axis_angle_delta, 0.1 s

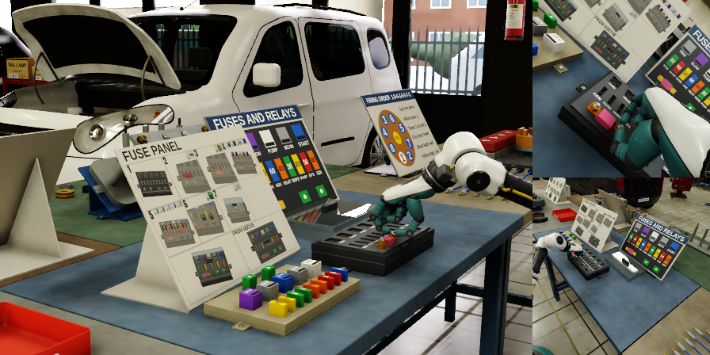R 535 -313 56, 13 -8 -99, 82 -55 15, 2, tips 19 35 105, 18 59 108, 7 44 63, -10 42 56, -22 42 51. Base. Camera 1089 1041 457, -21 -96 -19, -98 21 1

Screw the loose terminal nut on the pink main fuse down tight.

position: -0.1 0.1 -0.1; rotation: -0.01 0.01 -1.00 28.0; gripper: 0.0; thumb: 0.0 1.0 -0.5; index: 0.2 -1.1 -0.6; middle: 0.0 0.0 0.0; ring: 0.0 0.0 0.0; little: 0.0 0.0 0.0
base: 0.0 0.0 0.0
